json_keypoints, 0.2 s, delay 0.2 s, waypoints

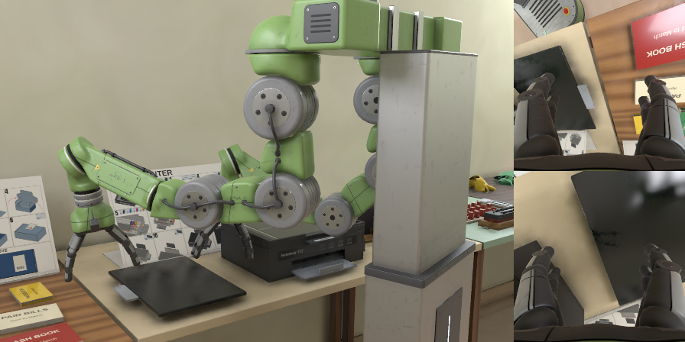R 457 -50 92, 3 15 -99, 57 81 14, 126, tips 19 -74 147, 18 74 147, -18 74 147, -18 -74 147. L 512 294 141, -3 -14 -99, 54 83 -13, 126, tips 19 74 147, 18 -74 146, -18 -74 147, -18 74 147. Base. Camera -509 1009 567, 62 -77 -17, -78 -63 0
{"right": {"points": [452.8, -67.7, 210.9, 415.2, -109.2, 82.1, 497.9, 9.5, 102.6], "thumb": [18.8, -74.2, 146.8], "index": [18.4, 74.1, 146.5], "middle": [-18.4, 74.0, 147.0], "ring": [-18.4, -73.6, 147.0]}, "left": {"points": [515.5, 311.0, 260.1, 551.9, 354.4, 131.5, 472.4, 233.4, 151.2], "thumb": [18.8, 74.4, 146.8], "index": [18.4, -73.9, 146.5], "middle": [-18.4, -73.8, 146.6], "ring": [-18.4, 73.9, 146.7]}, "base": [0.0, 0.0, 0.000]}

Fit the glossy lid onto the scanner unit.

{"right": {"points": [457.5, -72.5, 209.1, 410.2, -106.3, 81.1, 512.8, -3.9, 99.7], "index": [18.4, 74.0, 146.6], "middle": [-18.4, 73.9, 147.1], "ring": [-18.4, -73.9, 146.8]}, "left": {"points": [524.9, 298.1, 260.5, 571.2, 333.9, 132.8, 471.6, 228.8, 150.6], "thumb": [18.7, 74.4, 146.9], "index": [18.4, -73.6, 146.7], "middle": [-18.4, -73.2, 146.2], "ring": [-18.4, 73.2, 146.2]}, "base": [0.0, 0.5, 0.000]}
